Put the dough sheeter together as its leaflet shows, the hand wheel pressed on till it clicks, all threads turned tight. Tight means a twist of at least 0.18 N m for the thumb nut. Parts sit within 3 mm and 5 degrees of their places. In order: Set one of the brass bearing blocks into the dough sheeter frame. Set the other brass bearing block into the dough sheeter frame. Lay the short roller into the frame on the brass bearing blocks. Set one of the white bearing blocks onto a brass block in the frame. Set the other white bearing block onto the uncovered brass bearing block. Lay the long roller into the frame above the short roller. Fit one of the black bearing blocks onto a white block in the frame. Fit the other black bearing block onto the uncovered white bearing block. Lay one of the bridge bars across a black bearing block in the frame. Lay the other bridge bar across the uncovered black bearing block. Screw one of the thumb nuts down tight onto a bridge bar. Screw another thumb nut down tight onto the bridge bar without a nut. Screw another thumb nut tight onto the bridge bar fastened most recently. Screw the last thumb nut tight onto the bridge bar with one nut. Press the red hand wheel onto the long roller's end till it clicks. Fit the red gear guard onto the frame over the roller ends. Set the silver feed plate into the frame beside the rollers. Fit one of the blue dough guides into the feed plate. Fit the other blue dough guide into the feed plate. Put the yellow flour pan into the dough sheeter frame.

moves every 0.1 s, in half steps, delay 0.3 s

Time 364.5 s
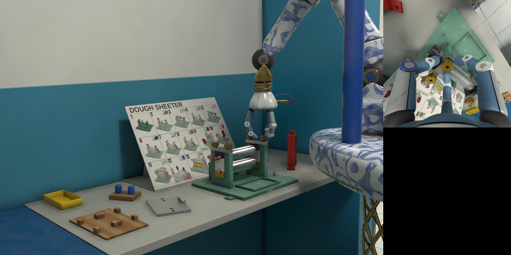C508 R559562608500600500461500408035t500474646i522513646m478512646e611437600

R500500500500384500500
R501500501501384501500
R503500500501382501500
R503500500500390500500
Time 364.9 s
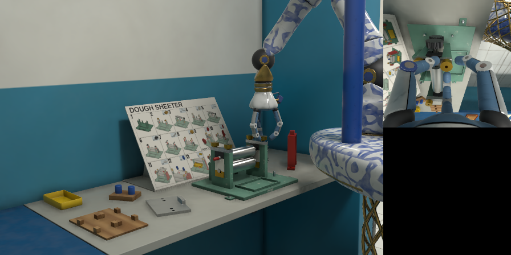C508 R559562608501600500543500410035t500474646i522513646m478512646e613438604

R500500500500430500500
R500500500500472500500
hold
hold
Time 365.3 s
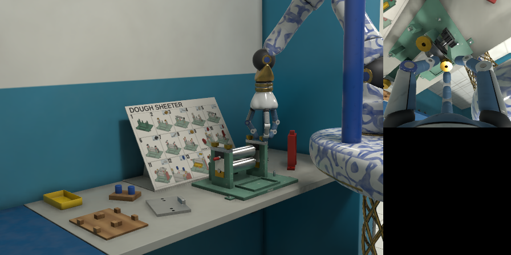C508 R560562608500600500594500467035t500474646i522513646m478512646e615439610

R500500500500504500500t500502500i498499500m502499500
R500500500500506500500t500504500i497498500m504498500
R500498500500506500500i497498500m504498500
R500498500500514500500t500504500i497498500m504498500
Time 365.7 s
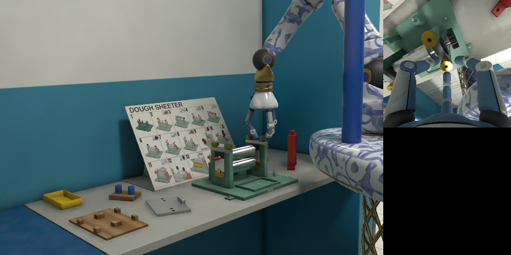C508 R560562608500600500596500472035t500475646i522513646m478512646e615439610

R500500500500550500500t500504500i496498500m504498500
R500500500500590500500t500499500
R499500499499612501500t500503499i497498499m504498498
R500500500499616501500t500511495i487492493m514492492
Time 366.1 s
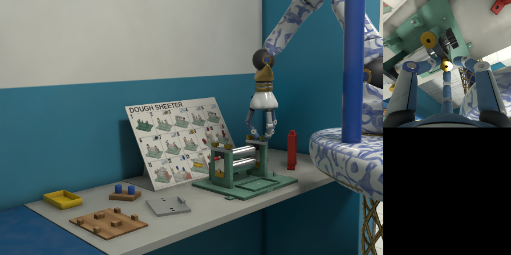C508 R560562608500600500593500463027t500478646i519511646m482510647e614439609

R499500501500616500500t500520490i478487485m523486484
R500498503499616499500t500523487i474485481m528483479
R500498503500616500500m527483480
R500498503500616500500t500522487i475484481m526482479
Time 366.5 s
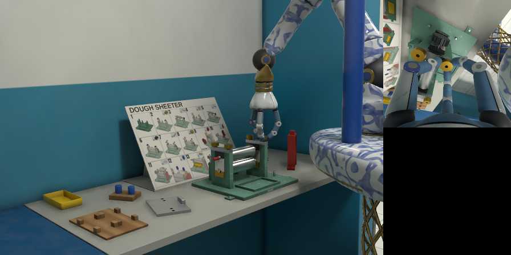C508 R559562608500600500540500408020t500481646i515509645m485510646e612437603

R500496503500616500500t500522487i474483480m527481478
R500498503500616500500t500523487m527480478
R501498504500618500500i473483479
R501496504500616500500
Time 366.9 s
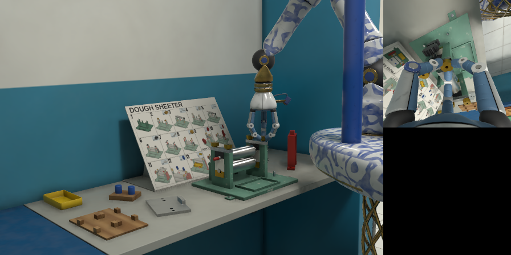C508 R559562608500600500459500409018t500482645i514509644m487510645e610437598

R501496504499616501500
R503498503499616501500
R503498503500616500500
R503496503499616499500
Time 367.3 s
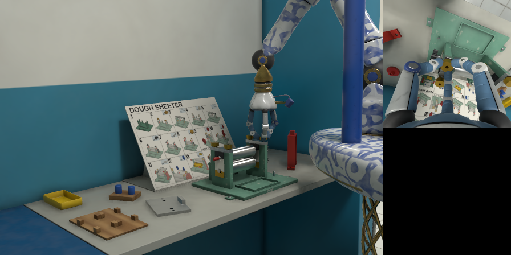C508 R559562608500600500405500469018t500482645i514510645m487510645e609436594

R503496503500616500500e491498475
R503498503500616500500
R504498501500618500500i473483480m525480479
R504498501500618500500
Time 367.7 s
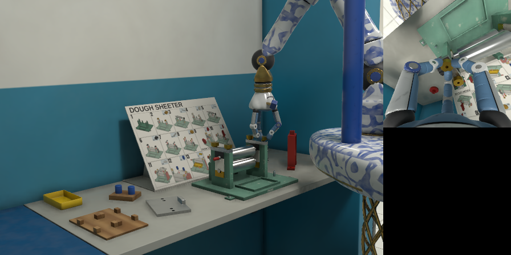C508 R559562609500600500419500558018t500482645i514509645m488510645e607436590

R503498500500616500500
R503498500500616500500t500523487i474484481m524481480
R503498500500616500500
R503498500500616500500
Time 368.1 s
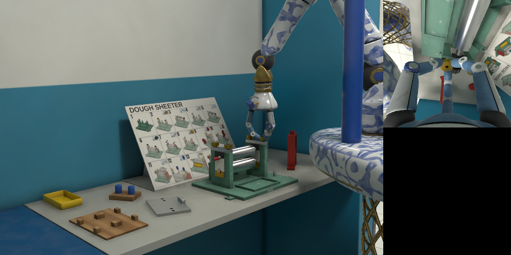C508 R559562609500600500479500598018t500482645i514509645m488509645e605436586

R501498499500616500500
R501498499500616500500
R501498499500618500500
R501498499500616500500
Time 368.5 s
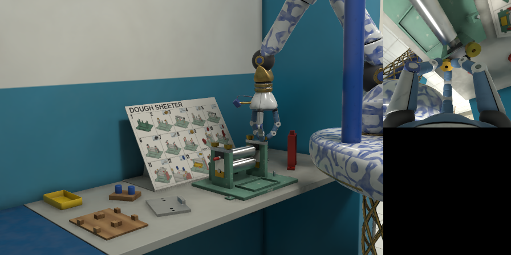C508 R560562608500600500566500575018t500481645i514509644m487509645e604436583

R500498500500616500500
R500498500500608500500t500523487i476485482
R500498500501570499500
R500498500501528499500
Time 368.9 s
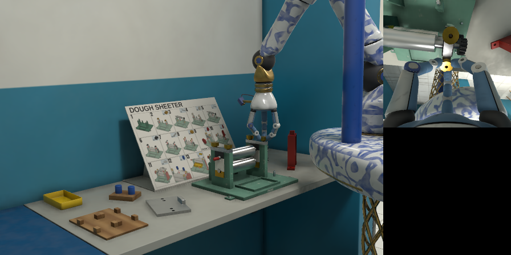C508 R560562608500600499599500511017t500481645i514509644m487509645e602437578

hold
Rt500517491i482487488m518484487
Rt500512495i488491493m513489492
R501498501500498500500t500504498i496497498m505496498
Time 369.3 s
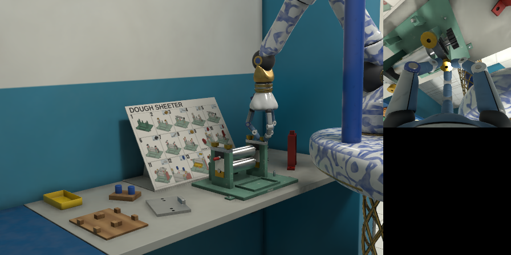C508 R560562608500600500595500470018t500482645i513509644m487509645e601437576

R500498500500488500500t500500499i500501500m501500500
R500498500500450500500t500499500i501501500m500501500
R501498501500410500500t500499500i501500500m500501499
R501500501500388500500t500498500i502500499m499501499
R501500501500384500500t500497499i503500499m497502499
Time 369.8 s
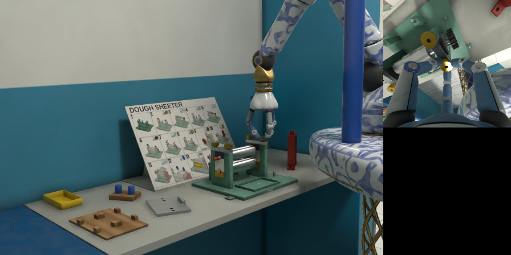C508 R560562608500600500597500477021t500480645i514510645m485509646e602437577

R501500501500382500500i503501499
R500498503500382500500t500499500i503501500m497502500
R499500501500384500500t500499501i504502501m496502501
R499500501500384500500t500498501i504501502m496501501e507500513
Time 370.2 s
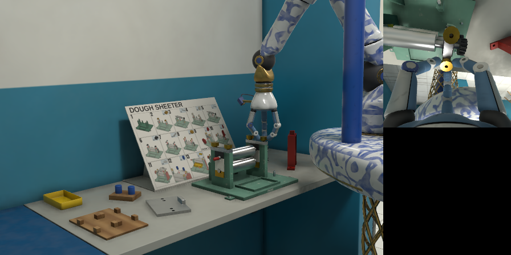C508 R560562608500600500585500553026t500477645i517511644m483511645e604436582

R500500500500384500500t500498501i503501502
R500498500500384500500i502501501m498500501
R499498501500382500500
R499500501500382500500
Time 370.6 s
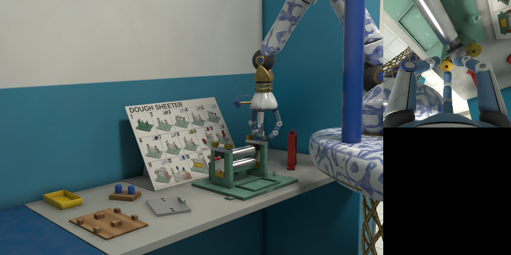C508 R560562609500600500518500598033t500475646i521512646m479513646e605436585

R499500501500382500500m499500500
R500500500500384500500
R500498500500384500500
R500500500500384500500
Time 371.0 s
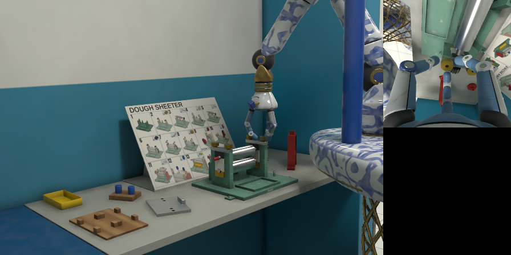C508 R559562609500600500439500579035t500474646i522513646m478513646e607436589

R500500500500384500500
R499500499500384500500
R499498499500384500500
R499500499500384500500
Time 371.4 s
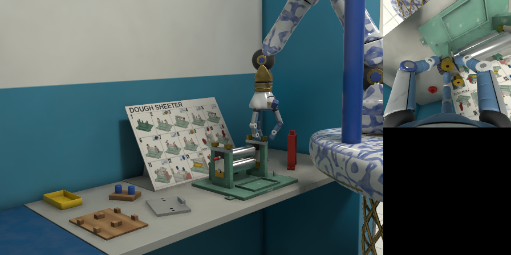C508 R559562609500600500400500507036t500474646i522513646m477513646e609436593

R501500499501384501500
R501500499501382501500
R501498499501382499500
R501500499501384499500e503502517
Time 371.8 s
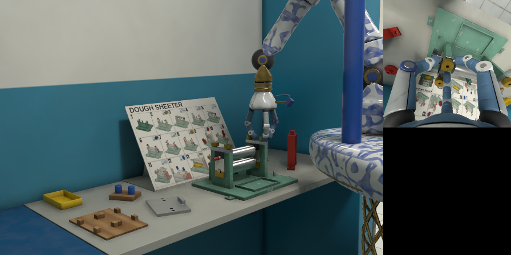C508 R559562608500600500428500431036t500474646i522513646m477513646e610437598

R501500499500384500500
R501500499500384500500
R501500501500384500500
R500500500500382500500
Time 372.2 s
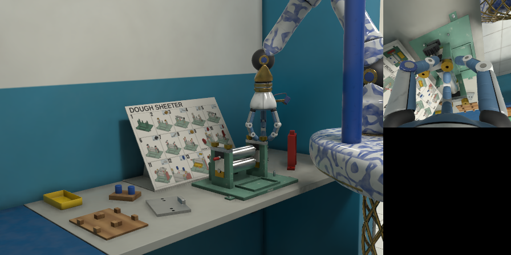C508 R559562608500600500514500401036t500474646i522513646m477513646e612437602

R501500499500384500500
R503500500500392500500
R501500501500430500500
R500498500500472500500
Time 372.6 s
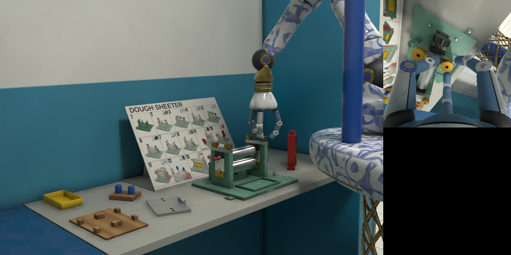C508 R559562608501600500583500444036t500474646i522513646m477513646e614439608

hold
hold
R501500501500504500500t500502500i499499500m502499500
R500502500500506500500t500508500i494496500m507496500
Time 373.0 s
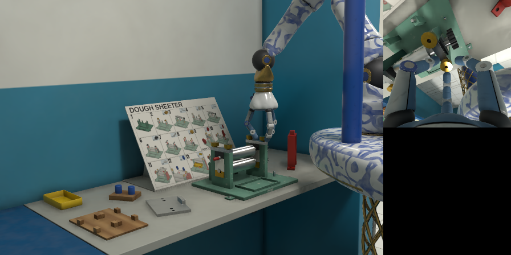C508 R560562608501600500596499472036t500474646i522513646m477513646e615440611

R500502500500506500500t500502499i497498499m504498499
R500500500500512500500t500512495i484491492m516491492
R500500500500550500500t500503500i498499500m503499500
R500500500500590500500t500497502i502501502m497502502
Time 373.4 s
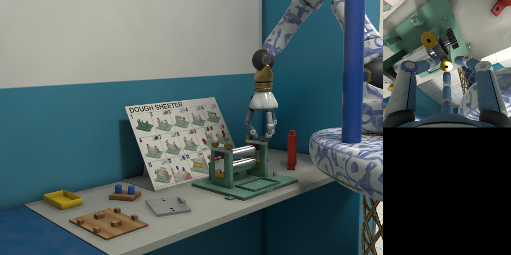C508 R560562608501600500595500469027t500479646i519511646m481510646e614440611

R500498500500612500500t500508497i491495496m511493495
R500500500500616500500t500520488i475486483m525485482
R500500500500616500500t500528482i467481473m533481472
R499498501500616500500t500526484i468483475m531481474
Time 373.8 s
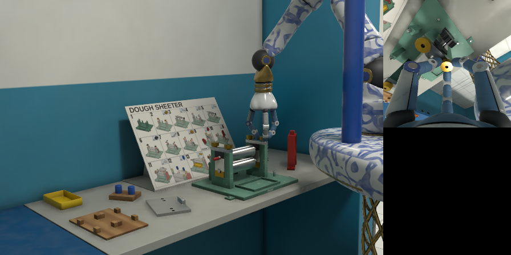C508 R559562608500600500574500432024t500479647i517510646m483510646e613438607

R499498501500616500500t500524485
R499498501500616500500i468486476
R499498501500616500500m530479475
R500498503500616500500
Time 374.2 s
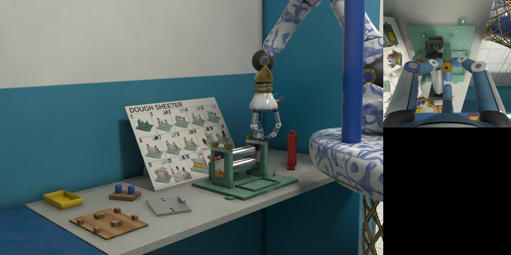C508 R559562608500600500500500400018t500483644i515506644m487510644e611437601

R500498503500616500500
R500498503500616500500e491496472
R501498504500616500500t500523486i467487475
R501498504500616500500
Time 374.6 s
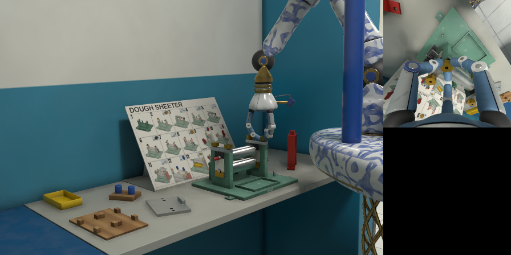C508 R559563608500600500426500433018t500483644i515507644m487510644e609436597

R501498504500618500500
R501498504500618500500
R503498506500616500500m529478474
R504498504500616500500
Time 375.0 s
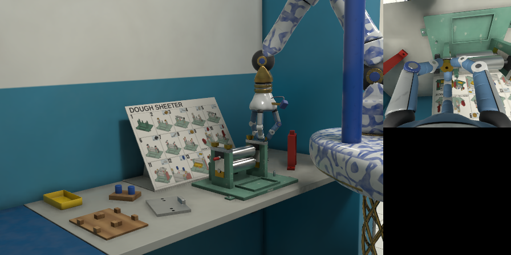C508 R559563608500600500400500509018t500483644i515507644m487510644e607436592

R504498504500616500500i466488475m529479475
R504498504500618500500
R506498503500618500500
R504498501500616500500
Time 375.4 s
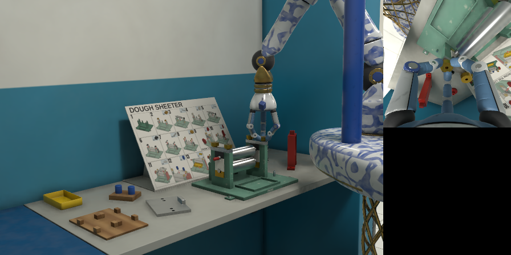C508 R559563608500600500440500580018t500483644i515507644m486509644e606436588

R506498500500616500500
R506498500499614501500
R506498500497616500500
R504498499499618499500
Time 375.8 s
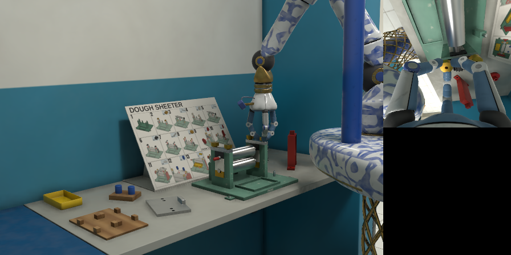C508 R559563608500600500520500598018t500482644i514508644m486509644e604436584

R504498499499618499500
R503498497500616500500
R503498497500616500500e490504468
R503498497500608500500
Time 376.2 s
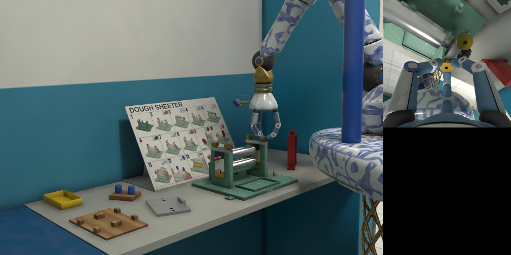C508 R559563608500600500586500551018t500482644i514508644m485508644e603437580

R501498499500570500500
R501498499
R501498499500504500500
Rt500521488i470490479m528481477
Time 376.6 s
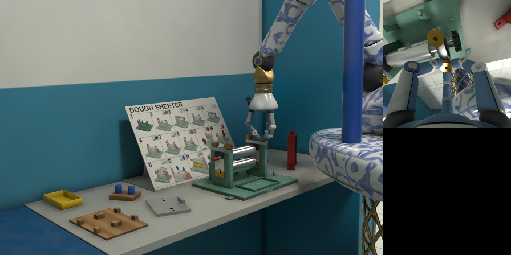C508 R559563608500600500597500476018t500482644i514508644m485508644e601438575

Rt500517491i476489484m524485483
R501498499501496499500t500506498i491497496m509494496
Rt500499500i500499500m501500500
R500498497500494500500i501501500m500501500
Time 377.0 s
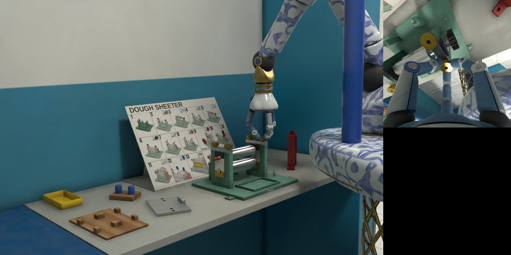C508 R560563608500600500596500471018t500482644i514508644m485508644e601438575

R500498497500486500500t500499499i501501499m499501499
R501498499500450500500t500499499i501501499m498501499
R501498501500410500500t500497500i502501500m497502500
R501498501500388500500t500498500i502501500
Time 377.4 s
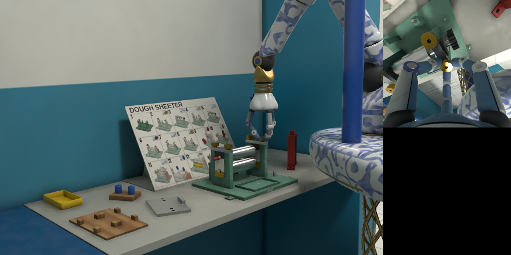C508 R559562608500600500597500474022t500480645i516509645m484509645e601437575

R501500501500384500500t500498500i503501500m497502500
R501500501500384500500t500498501i504502501m497502501
R500500503500386500500t500497501i504503501m496502501
R500498503500386500500t500497502i504503502
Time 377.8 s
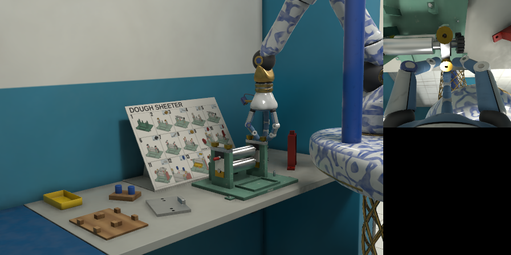C508 R560562608500600500593500536028t500477645i518510644m481511645e603436580

R499498501500384500500m498502501
R500500500500384500500
R500500500501384499500t500499500m499501501
R499500501501384499500
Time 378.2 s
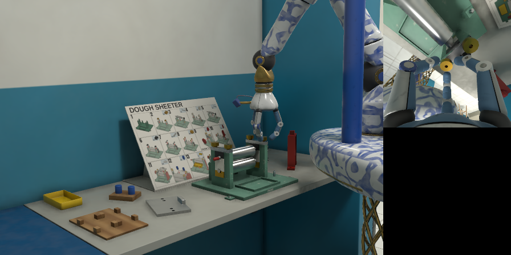C508 R560562609500600500536500593036t500474646i522513646m477513646e605436584

R499498501500384500500
R499500501500384500500
R500500500500386500500
R499500499500386500500
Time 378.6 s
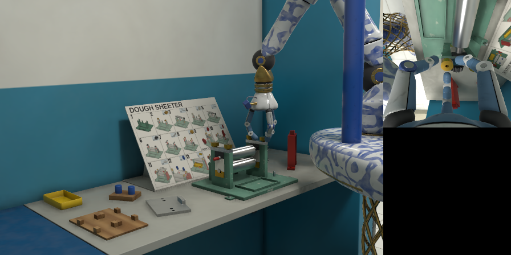C508 R559562609500600500447500585038t500473647i523514646m476514647e606436588

R500498500500384500500
R500498500500386500500
R501500499500386500500
R499500499500384500500e503502514
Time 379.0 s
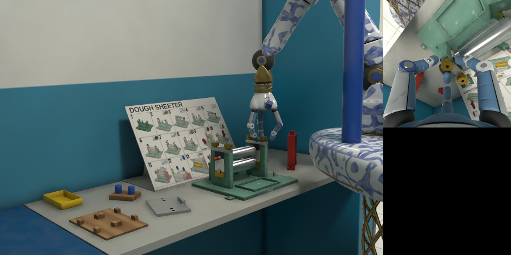C508 R559562609500600500402500518039t500472647i523514646m476514647e608436592

R499500499501384499500
R500500497501384499500
R501500499500386500500
R501500499500386500500
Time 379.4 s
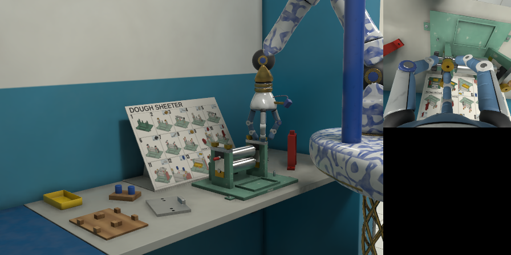C508 R559562609500600500414500448039t500472647i523514646m476514647e609436596

R500500500500386500500
R501500499500384500500
R501500499500384500500
R501498499500384500500
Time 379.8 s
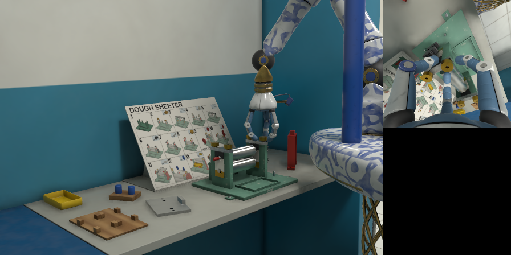C508 R559562608500600500490500400039t500472647i523514646m476514647e611437601

R500498500500384500500
R501500501500384500500
R501500501501392501500e511506523
R501500499501432501500
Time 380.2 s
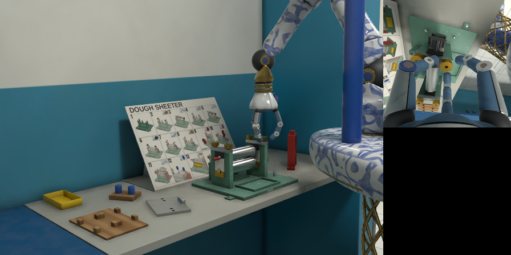C508 R559562608501600500567500426039t500472647i523514646m476514647e613438606

R501500499500472500500
hold
hold
R500500500500504500500t500503500i498499500m503498500
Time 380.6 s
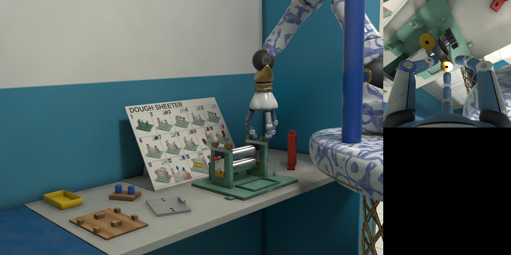C508 R560562608500600501595500468039t500472647i523514646m476514647e614439610

R500500500500506500500t500508500i493496500m508495500
R500500500500506500500t500505500i497498500m503498500
R500500500500510500500t500509497i489493495m511493495
R500500500500534500500t500502500i499499500m502499500
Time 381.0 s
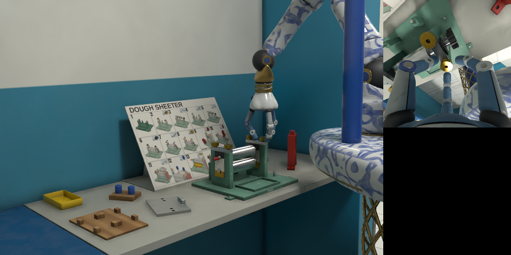C508 R560562608500600500595500468036t500474647i523513646m477513647e614439610

R500500500500560500500t500499501i497498501m503498501
R500500500500574500500t500505498i494497498m506496498
R500500500500574500500t500518491i479488487m521488486
R499500501500570500500t500528483i469482475m531481473
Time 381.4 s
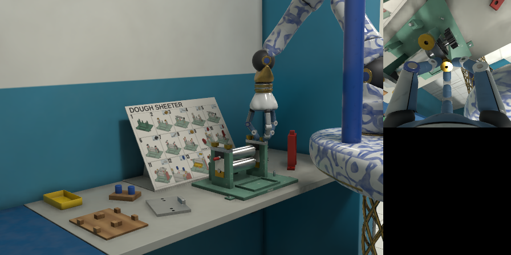C508 R559562608500600500584500446023t500479647i517510646m484510646e613439608

R499498501500564500500t500528483i469482474m532480472
R500498500500562500500
R500498500500560500500m529479474
R500496500500560500500
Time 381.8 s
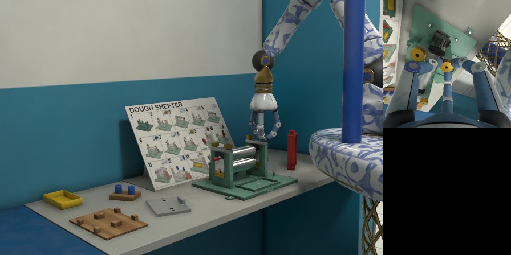C508 R559563608500600500553500415017t500482645i514508645m487510645e612438605

R500496503500560500500
R500496503500562500500
R500496503500560500500
R500496503499560501500
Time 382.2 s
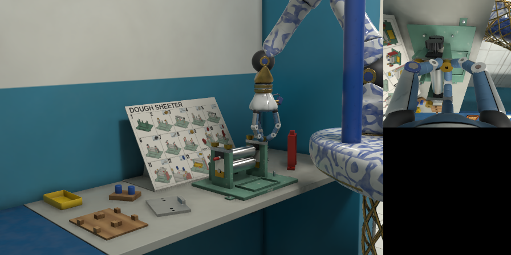C508 R559563608500600500512500401017t500482645i513509644m487510645e611437602

R500496503499560501500
R500496503500560500500
R500496503500560500500
R500496503500562500500
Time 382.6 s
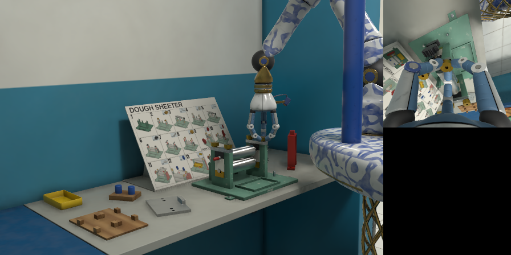C508 R559563608500600500468500405017t500483645i513509644m487510645e610437599

R501496504500562500500
R501496504500560500500i471480475m529478474
R501496504500560500500
R501496504500560500500
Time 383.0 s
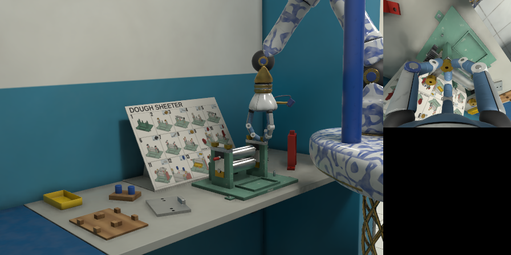C508 R559563608500600500431500428017t500482645i513509644m487510645e609437597

R503496503500560500500
R503496503500560500500m528477475
R503496503500562500500
R503496503500560500500
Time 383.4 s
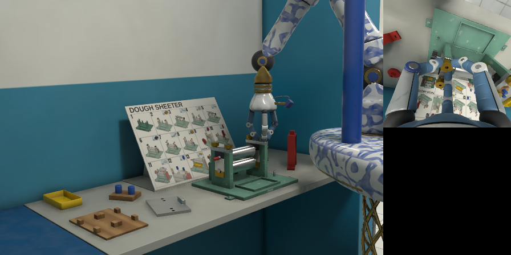C508 R559563608500600500405500468017t500482645i514509644m487510645e608436595

R503498503500560500500
R503498503500560500500
R503496503500560500500
R503496503500560500500
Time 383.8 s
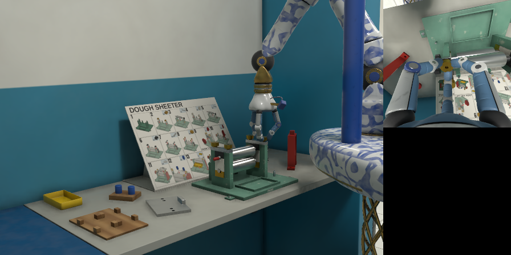C508 R559563608500600500401500511017t500482645i514509644m487510645e607436593

R503496503500560500500e497498483
R503496503500562500500
R504498501500562500500m527477475
R504498501500560500500
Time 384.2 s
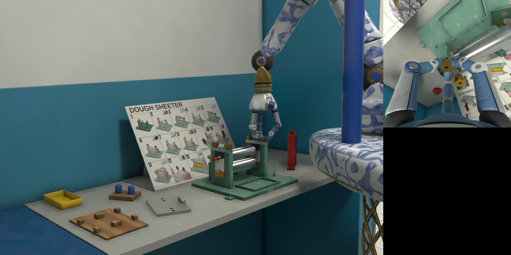C508 R559563608500600500412500547017t500482645i514508644m488510645e606436591

R504496501500560500500
R504496501500562500500
R504498501500562500500
R503498500500560500500t500527483i469482475m526476476
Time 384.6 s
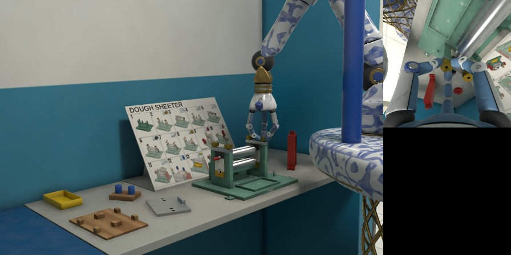C508 R559563609500600500445500583017t500482645i514508644m488510645e605436588

R503496500500560500500
R503496500500562500500
R501498499500560500500i468485475m524475476
R501498499500546500500
